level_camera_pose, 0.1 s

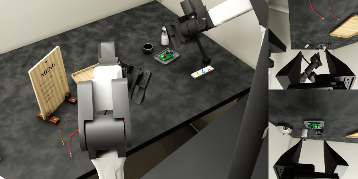R 140 799 1106, -41 65 64, -84 0 -54, 67. L -38 753 782, 38 67 64, -85 -2 52, 75. Camera 903, -3 68 73, 100 4 0
R535700527459565564416500446067 L490688445538567564415498552075

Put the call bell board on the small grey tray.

done
